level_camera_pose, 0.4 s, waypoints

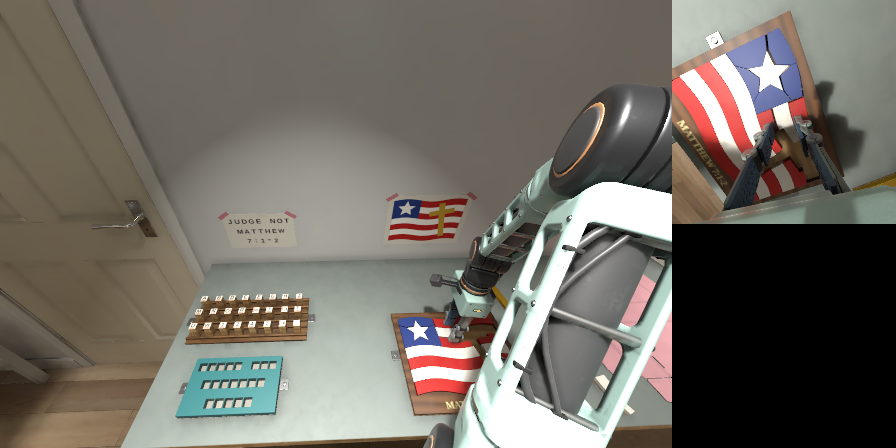R 323 644 375, 0 100 0, 9 0 100, 37. Base. Camera 1491, 0 60 80, 100 0 0
R581661344500600500509500600037 B500500500

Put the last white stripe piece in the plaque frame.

R605654334500600500546500589043
